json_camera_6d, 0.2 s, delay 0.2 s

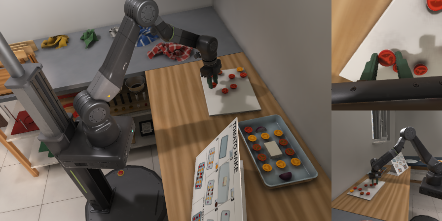R 243 -136 1325, 23 75 62, 68 -58 45, 32. Base. Camera 938, -13 -70 -71
{"arm": {"position": [0.243, -0.136, 1.325], "rotation": [-0.696, -0.323, 0.641, 0.680, -0.582, 0.446], "gripper": 0.032}, "base": [0.000, 0.000, 0.000]}

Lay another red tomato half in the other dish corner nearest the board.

{"arm": {"position": [0.246, -0.140, 1.314], "rotation": [-0.697, -0.323, 0.641, 0.680, -0.581, 0.447], "gripper": 0.030}, "base": [0.000, 0.000, 0.000]}
